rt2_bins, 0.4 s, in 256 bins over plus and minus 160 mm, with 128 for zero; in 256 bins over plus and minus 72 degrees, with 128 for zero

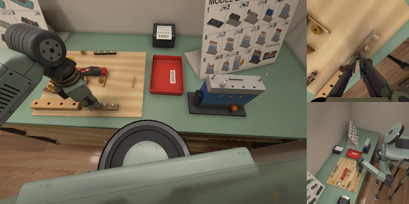R 467 187 46, 0 0 -100, -86 -51 0, 9. Base. Head -8 61. Camera 221 -9 449, 48 -7 -88, -15 -99 0

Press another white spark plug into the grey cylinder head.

0 128 128 143 128 128 128 255 128 128 128 128 128
